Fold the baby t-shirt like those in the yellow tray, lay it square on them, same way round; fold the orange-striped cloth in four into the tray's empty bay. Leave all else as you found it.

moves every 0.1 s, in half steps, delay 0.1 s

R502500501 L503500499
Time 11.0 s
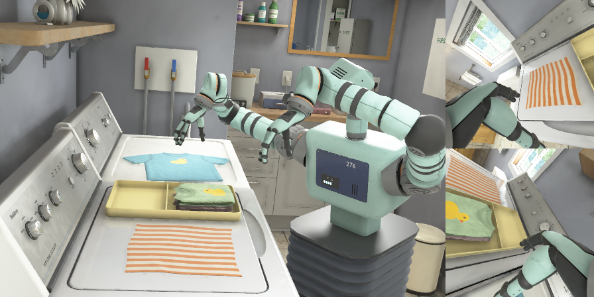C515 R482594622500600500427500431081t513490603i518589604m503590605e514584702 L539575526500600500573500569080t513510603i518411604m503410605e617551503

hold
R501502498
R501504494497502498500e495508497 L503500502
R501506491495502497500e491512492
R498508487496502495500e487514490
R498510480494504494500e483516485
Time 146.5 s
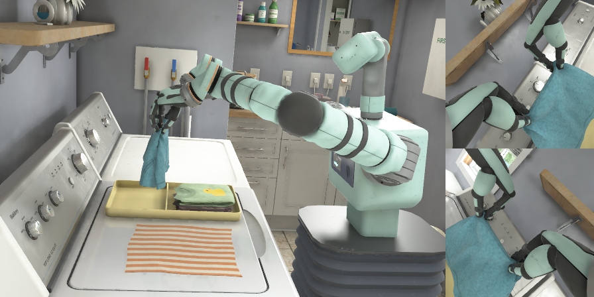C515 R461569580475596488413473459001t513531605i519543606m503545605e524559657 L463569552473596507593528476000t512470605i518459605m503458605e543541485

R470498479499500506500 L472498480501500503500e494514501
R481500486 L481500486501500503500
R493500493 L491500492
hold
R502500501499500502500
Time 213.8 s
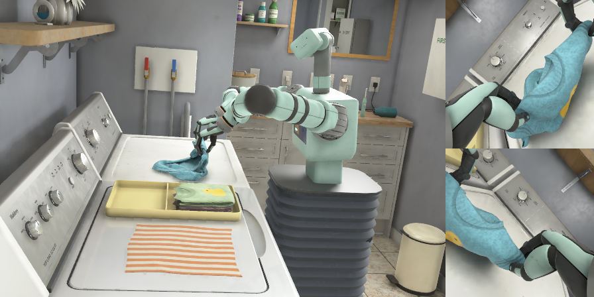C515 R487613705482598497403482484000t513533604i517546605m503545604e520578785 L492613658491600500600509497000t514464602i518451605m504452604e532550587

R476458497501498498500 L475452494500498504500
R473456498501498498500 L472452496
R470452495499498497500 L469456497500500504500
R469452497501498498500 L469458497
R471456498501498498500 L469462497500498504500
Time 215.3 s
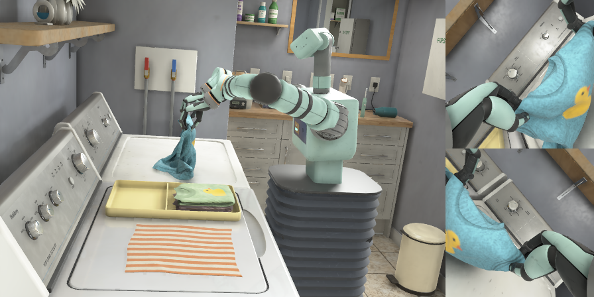C515 R474592703486599497403486481000t513533604i517546605m503545604e517567781 L478592656486599500599514499000t514464602i518451605m504452604e535543587

R500498500 L502498501
R496490500 L497490501
R491476499499500502500 L491478499501500503500
R483462501500500504500 L482462498501500506500
R476450501499500506500 L475448499500500507500
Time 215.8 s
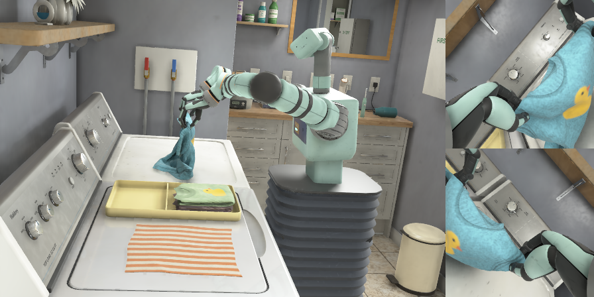C515 R472590703485599497403485481000t513533604i517546605m503545604e517566781 L477590657485599500599515499000t514464602i518451605m504452604e535542587

R469442500499500509500 L471442498499500509500
R467440501499500509500 L468440499499500509500
R465440499499500506500 L465438499500500507500
R463438498497500508500 L463438498500500507500
R462440500498500511500 L463440498499500509500
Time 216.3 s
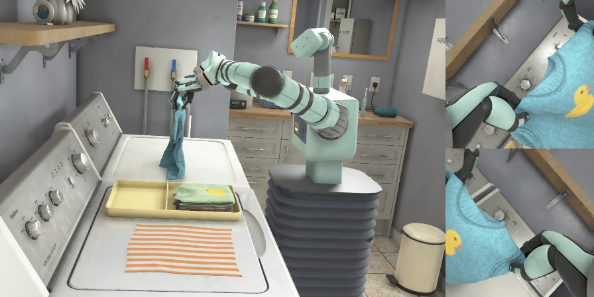C515 R463574703480598496404479481000t513533604i517546605m503545604e515560777 L467574656479598500598521499000t514464602i518451605m504452604e535538589

R462440500498500511500 L462440500500500512500
R462438500498500511500 L461440499500500512500
R460440501498500511500 L461442499501500510500
R458444500498500511500 L458442500501500510500
R458446500498500511500 L455444500500500512500
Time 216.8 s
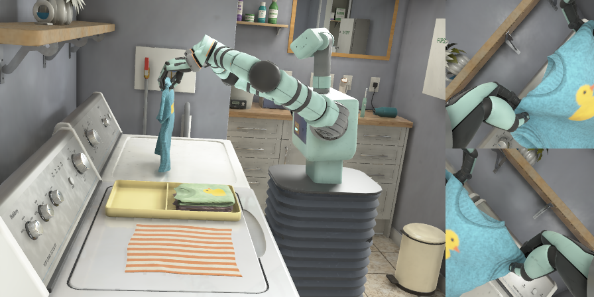C515 R451557703471596494406471481000t513533604i517546605m503545604e514554771 L456557656471596500596529499000t514464602i518451605m504452604e534535595

R455450500498500511500 L455450500500500512500
R451454500498500511500 L452456498500500512500
R448462501498500511500 L449462499500500512500
R451468500497500512500 L451468500500500512500
R462478500498500511500 L462478500501500510500
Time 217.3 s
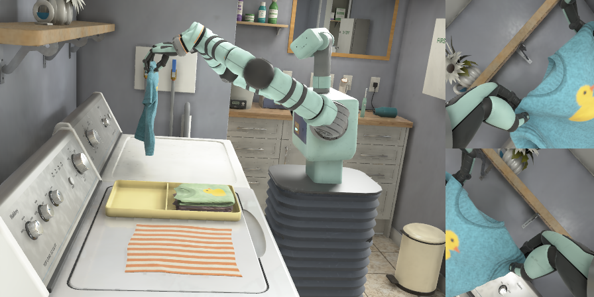C515 R437544703464593493409463482000t513533604i517546605m503545604e512550762 L441544656462593500593538498000t514464602i518451605m504452604e530534604

R474486500500500507500 L474486500500500507500
R488494500 L488492500
hold
R503500499499500502500
hold
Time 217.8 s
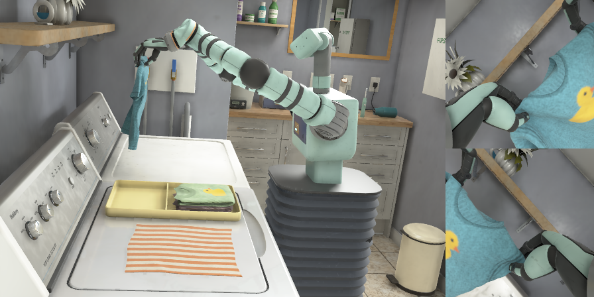C515 R430540703459591492411458482000t513533604i517546605m503545604e511549758 L434540656458591500591542498000t514464602i518451605m504452604e528535609

hold
hold
hold
hold
hold
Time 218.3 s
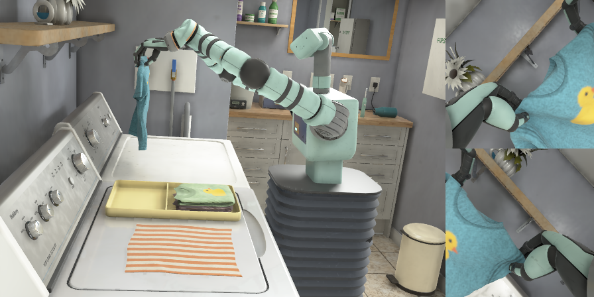C515 R430540703459591492411458482000t513533604i517546605m503545604e511549758 L434540656458591500591542499000t514464602i518451605m504452604e528535609

hold
hold
hold
hold
hold
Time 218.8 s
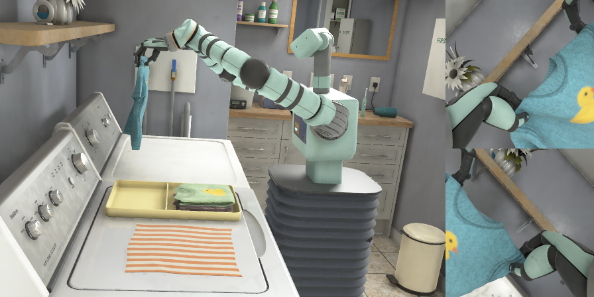C515 R430540703459591492411458482000t513533604i517546605m503545604e511549758 L434540656458591500591542499000t514464602i518451605m504452604e528535609

hold
hold
hold
hold
hold
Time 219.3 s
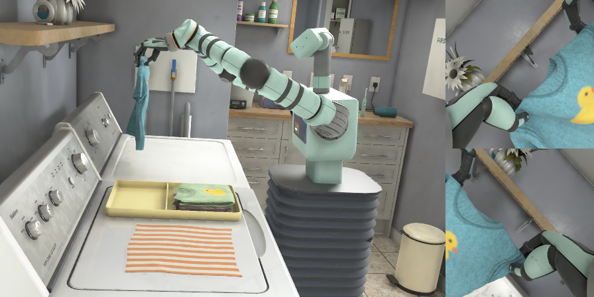C515 R430540703459591492411458482000t513533604i517546605m503545604e511549758 L434540656458591500591542499000t514464602i518451605m504452604e528535609

hold
hold
hold
R496506500 L494506501
R487514502 L486516500
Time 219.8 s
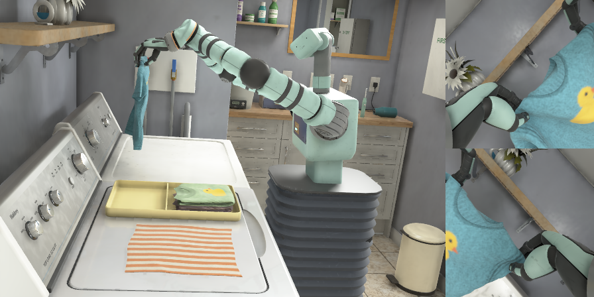C515 R430540703459591492411458482000t513533604i517546605m503545604e511549758 L434540656458591500591542499000t514464602i518451605m504452604e528535609

R480524502 L480524502
R480530502 L480530502e494512510
R490534501 L490534501
R503536502 L504536500
R520536503 L519536500
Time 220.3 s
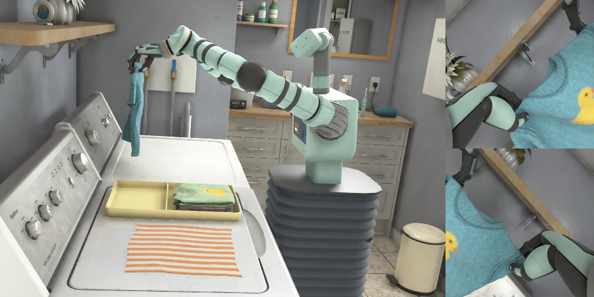C515 R425547703459591492411458482000t513533604i517546605m503545604e510553757 L429547656458591500591542499000t514464602i518451605m504452604e526538611

R531536503 L529538502
R537536502 L536538503
R537536502 L538536503
R534536502 L537536502
R533538504 L532536501
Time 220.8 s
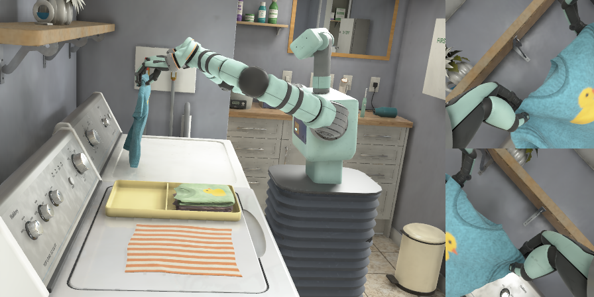C515 R432557704458590492411457482000t513533604i517546605m503545604e511560766 L437558657457590500590543499000t514464602i518451605m504452604e527541602

R533538504 L531536503
R531536503 L533536504e507504481
R531534503 L533536504e508500484
R532536501 L532536501e505506484
R534536502 L532536501
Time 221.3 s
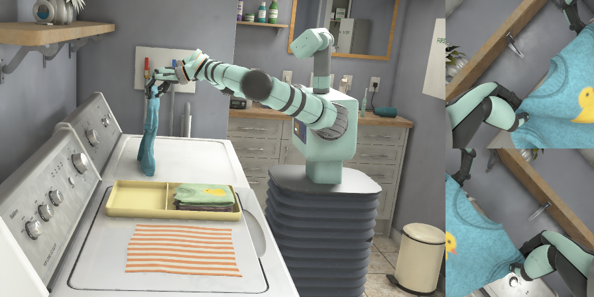C515 R441568705458590491411457482000t513533604i517546605m503545604e513566773 L445568658457590500590543499000t514464602i518451605m504452604e529542596

R534536502 L533536504
R531536503 L533536504500500500500
R531534503500500500500 L533536504
R534536502 L532534501
R534536502499500502500 L532534501501500503500
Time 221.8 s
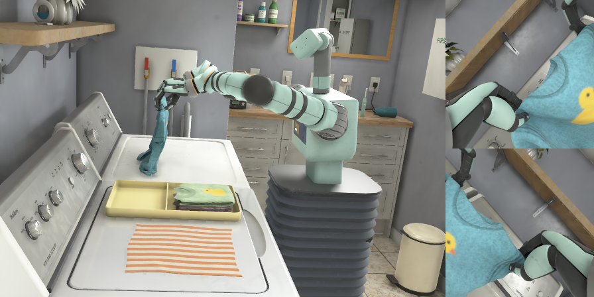C515 R449578705458590491411457482000t513533604i517546605m503545604e516571779 L454578658457590500590543499000t514464602i518451605m504452604e530545592

R534534502 L534536502
R534534502 L534536502
R533536504502500501500 L534534502
R533534504501500503500e511512516 L533534504499500502500
R531532503 L531534503
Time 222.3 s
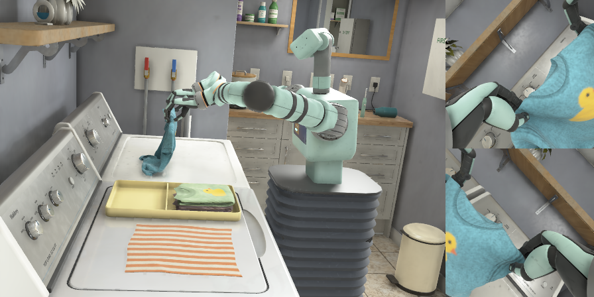C515 R458588706457590491412456482000t513533604i517546605m503545604e519577784 L462588659456590501590544499000t514464602i518451605m504452604e531549589

R529530502 L529530502
R522522502 L524522503502500501500e499502502
R516516501499500502500 L518516502e500502500
L509508501500500500500
R504502500
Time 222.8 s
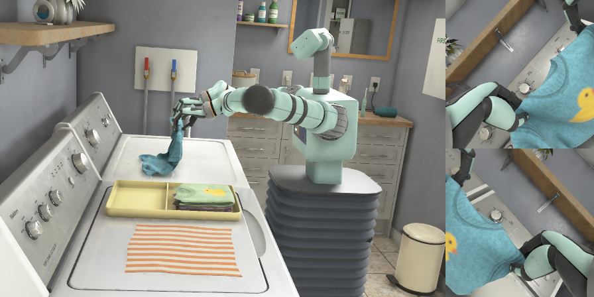C515 R464595707455589491413454482000t513533604i517546605m503545604e521580787 L469595660454589501589546499000t514464602i518451605m504452604e530552588

R503502499501500498500
hold
R502500501 L503498499
hold
hold
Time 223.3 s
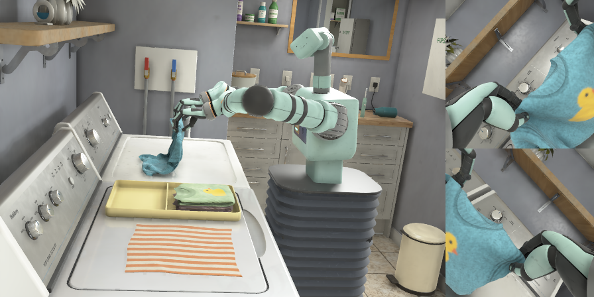C515 R465595707456589491413455482000t513533604i517546605m503545604e521580787 L469595660455589501589545499000t514464602i518451605m504452604e530552588

hold
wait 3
R501500498 L500500500 B499500500
R497500498 L497500498 B497500500
R495500497 L495500497 B496499500
R493498496 L493500496 B494499500
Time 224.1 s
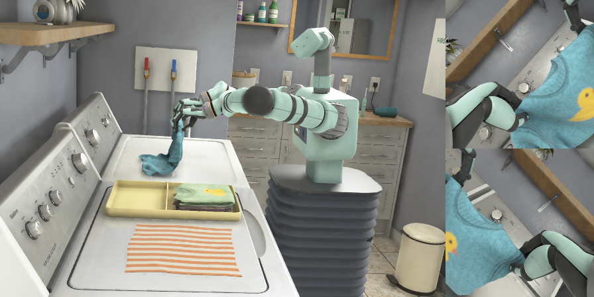C515 R464595707456589491412455482000t513533604i517546605m503545604e522580787 L469595660455589501589545499000t514464602i518451605m504452604e531552588

R488498497 L488500497 B493499500
R484500495 L486500496 B491498499
R483500494 L483500494 B490498499
R482498496 L480500495 B489498500
R479498492 L478498494 B488498500
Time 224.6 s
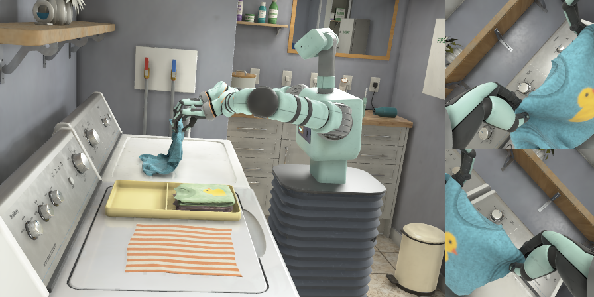C515 R464595707456589491412455482000t513533604i517546605m503545604e525581786 L469595660455589501589545499000t514464602i518451605m504452604e535553590

R476500490 L477500491 B487498500
R475500491 L476500492 B486498500
R474500493 L475500491 B485498500
R474500493 L473498490 B484497499
R472498492 L473498490 B484497499
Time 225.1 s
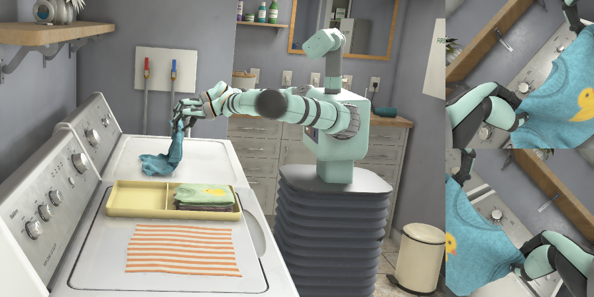C515 R464595707456589491412455482000t513533604i517546605m503545604e530581784 L469595659455589501589545499000t514464602i518451605m504452604e541554592

R472498492 L472500492e496500507 B485498500
R473500490 L470500491e495500508 B485498500
R471502489 L470500491e495502508 B484497500
R472500492 L474500493 B484497499
R475498494 L476498492499498502500 B485498499
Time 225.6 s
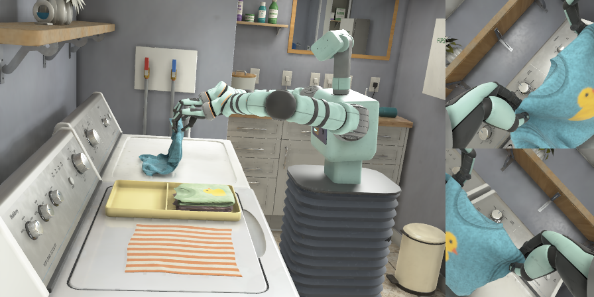C515 R464595706456589491412455483000t513533604i517546605m503545604e536581781 L468595659455589501589545498000t514464602i518451605m504452604e549555596

R476500492 L475500491 B486498500
R475500491 L475500491 B486497500
R476500492 L476500492 B487498500
R480498495 L480498495 B489498500
R483498494 L484500492 B490498500
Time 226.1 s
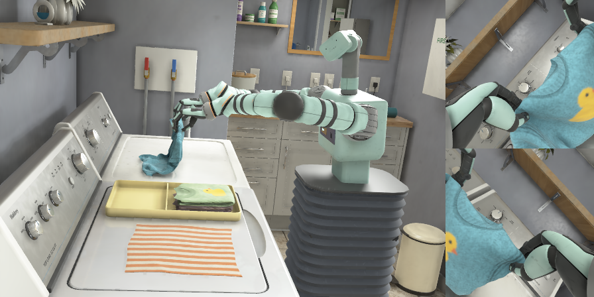C515 R465595707456589491412455483000t513533604i517546605m503545604e541581778 L469595660455589500589545499000t514464602i518451605m504452604e555556600

R484500495 L484500495 B491499499
R488500497 L488500497 B492499499
R490500496 L490500496 B494499500
R493500496 L492500497 B495499500
R495500497 B497499500
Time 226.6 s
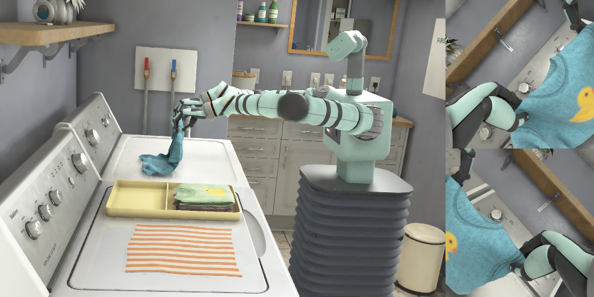C515 R465595707456589491412455483000t513533604i517546605m503545604e545580776 L469595660454589500589546499000t514464602i518451605m504452604e558557603

hold
L501500498
hold
hold
hold
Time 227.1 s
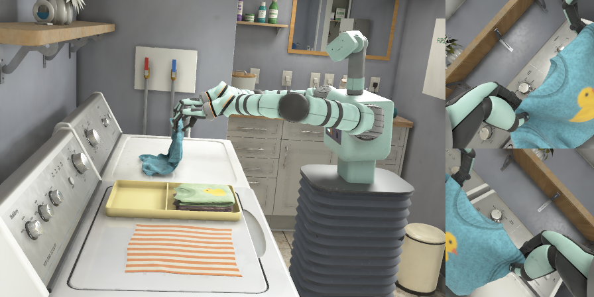C515 R464595707456589491412455483000t513533604i517546605m503545604e545580776 L469595660454589500589546499000t514464602i518451605m504452604e559557604

R509504501 L509504501
R515510502499500502500 L515510502501500503500
R524518503500500504500 L522518502
R531524503500500504500 L529522502500500504500
R533526504500500504500 L535526505500500504500
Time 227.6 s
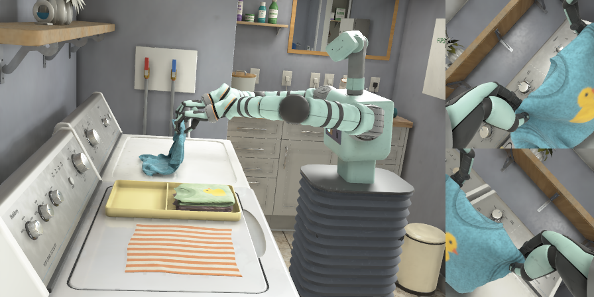C515 R467597707454588491413453483000t513533604i517546605m503545604e546583778 L471598660453588500588547499000t514464602i518451605m504452604e560559602

R535528505500500504500 L537528504500500504500
R537530504500500504500 L537528504500500504500
R537528504500500504500 L537530504501500506500
R537528504500500504500 L537530504e505516489
R538530503499498506500 L538528503500500504500
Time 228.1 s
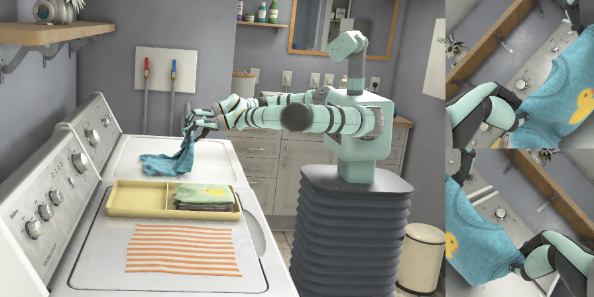C515 R476605708450586491415449483000t513533604i517546605m503545604e550590783 L481605661449586501586551499000t514464602i518451605m504452604e561564598

R537530504 L538528503500500504500
R537528504498500503500e517520515 L537528504500500504500
R538528503499500506500e518520513 L537528504501500506500
R538530503499500506500e518524513 L538528503501500506500
R537530504500500504500 L538530503500500504500
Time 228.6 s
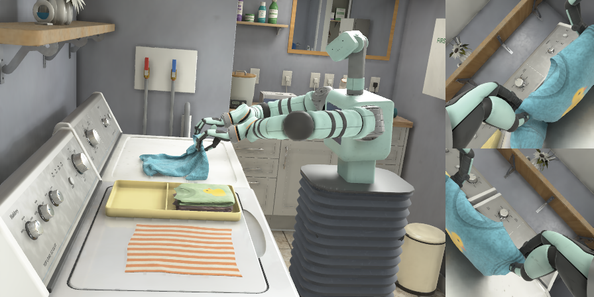C515 R486613709446583489418445484000t513533604i517546605m503545604e555597788 L491613662445583501583555499000t514464602i518451605m504452604e563570595

R537528504500500504500 L537530504500500504500
R537526504499500506500 L537528504500500507500
R538526503499500506500 L538526503e505524496
R541524502500500504500 L541524502500500504500e504520498
R540522504501500503500 L540522504500500504500
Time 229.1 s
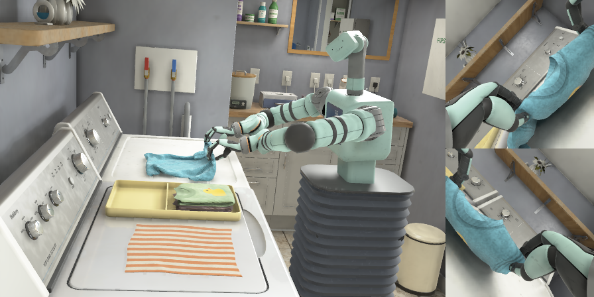C515 R496620710442580488421440484000t513533603i517546605m503545604e561605791 L501621663441581501581559499000t514463602i518451605m504452604e564578593

R538520503501500503500 L538518503
R536516503 L536516503
R529512502499500502500e513510506 L529512502499500502500
R521508501e508504505 L521508501
R511506502e503502502 L511506502
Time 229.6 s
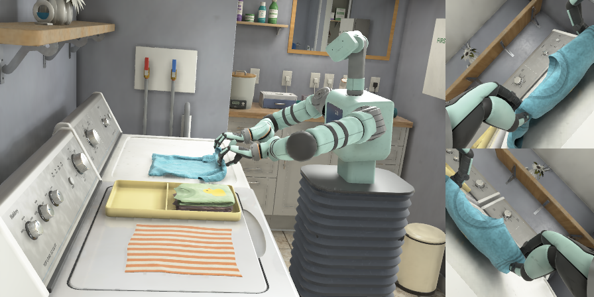C515 R506625711440579488423439484000t513533603i517546605m503545604e566610794 L511625664439579501579561499000t514463602i518451605m504452604e566584592

hold
hold
L503498499
hold
hold
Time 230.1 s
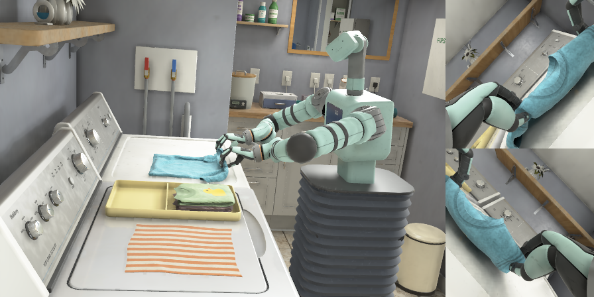C515 R507626711440579488423439484000t513533603i517546605m503545604e566610794 L512626664439579501579561499000t514463602i518451605m504452604e566585592

hold
R503500499
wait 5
R504500500501500494500 L504500500500500496500
R509500501503500488500t501511496i500491496m501498499 L507502500500500488500t500494498i500508498m500502500
R511500502504500486500t500501499i500500498m500504500 L510502499501500484500t500504501i500500499m500497501
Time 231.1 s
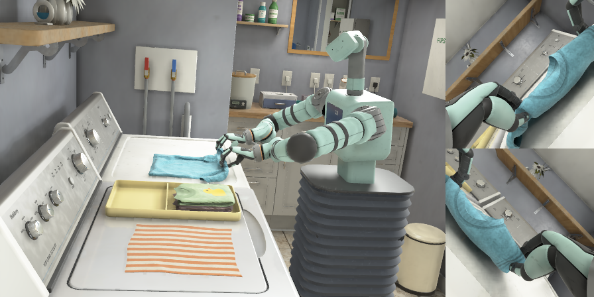C515 R508626711441580488421440484000t513533603i517546605m503545604e566610794 L512626664440580501580560499000t514463602i518451605m504452604e566585592

R509500501502500485500t500497501i500502500m500504501 L510500499501500484500t499509502i500497500m500496501
R509502501502500485500t500490501i500509500m500510501 L509500501500500486500t499515502i500490501m500490501e496482502
R509502501504500486500t500493501i500506501m500505501 L509500501500500486500t499509501i500495501m500497500e496482502
R508500503504500486500t500490500i500509500m500507500 L509502501500500486500t500509500i500494500m500494500e497484501
R509500501502500485500t500497500i500502500m500501500 L509502501500500486500t500502500i500499500m500499500
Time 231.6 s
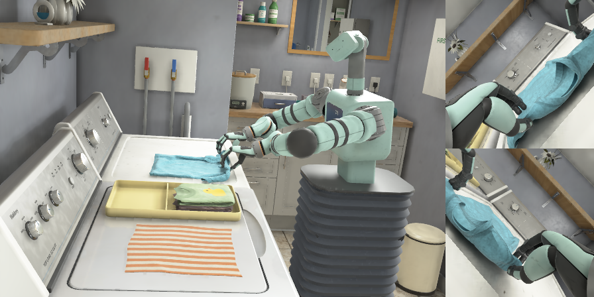C515 R510627712453588491414452482015t513526604i518553605m503553605e564609793 L514626664452588501588548499019t513476604i518444606m504444605e566581591

R509502501502500485500t500494500i500505500m500506500 L509500501500500486500t500506500i500494500m500494500
R509502501502500485500t500493500i500507500m500508500 L509502501501500484500t500506500i500494500m500494500
R509502501504500486500t500493500 L507502500501500484500
R509502501504500486500 L507500500500500486500i500497500
R507502500502500485500 L507502500500500486500
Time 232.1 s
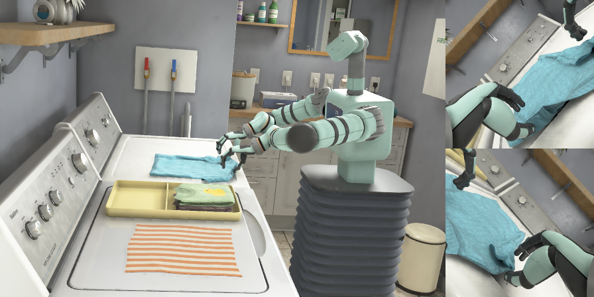C515 R512627712466594493408465481033t513517604i518562605m503562605e563607792 L517627664465594501594535499033t513483604i518438605m504437605e566577591

R506502501502500485500 L507502500500500486500
R506502501504500486500 L507502500500500486500
R507502500504500486500 L507502500500500486500
R507502500502500485500 L507502500500500486500
R506502501501500487500 L506502501500500486500
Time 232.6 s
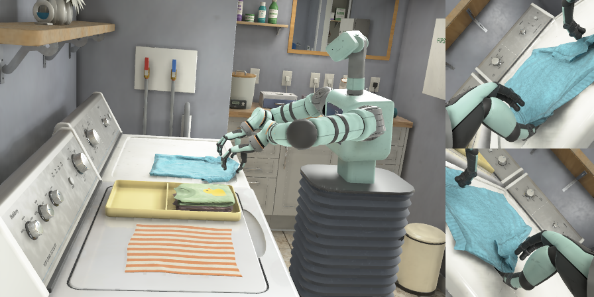C515 R514628712480598496404479480036t513515604i518563605m503563605e560605791 L519628664479598500598521499035t513484604i518436605m504437605e565574592

R504502500503500492500 L504502500499500490500
hold
hold
hold
hold
R502488501498500499500t500496500i500504500m500504500 L502488501t500505500i500496500m500496500
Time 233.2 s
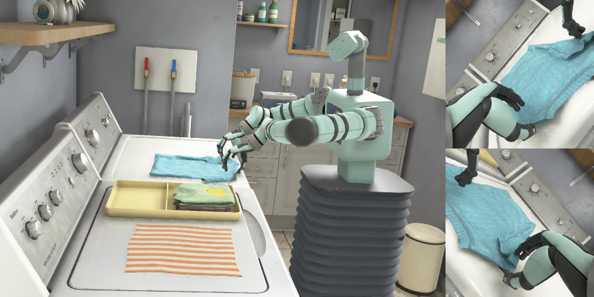C515 R515628712486599497403486480036t513515604i518563605m503563605e559604790 L520628664486599500599514499035t513484604i518436605m504437605e565573592

R501474503499500497500 L503474499501500498500
R498462503500500496500 L499462497500500496500
R495452504501500494500 L494452494500500493500
R489444507503498492500 L489446491500502493500
R485442509503496492500 L486442489500504493500
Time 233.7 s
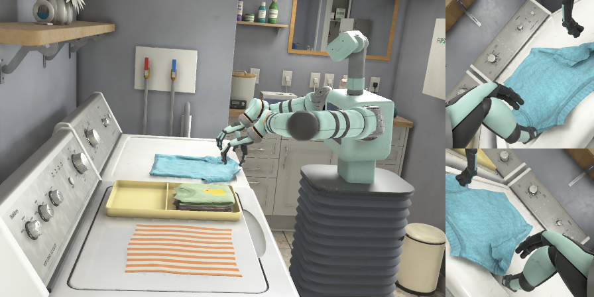C515 R514620713490599497403489480043t512511604i518567605m503567605e557599790 L519620663489599500599511499043t512489604i518433605m504433605e565567591

R477444511503496492500 L480442483498506492500
R471446513501494494500 L476446482498506492500
R468450513501494494500 L470450479500504493500
R467456515501496494500 L469456481501504494500
R474466512500498496500 L476468482500504496500
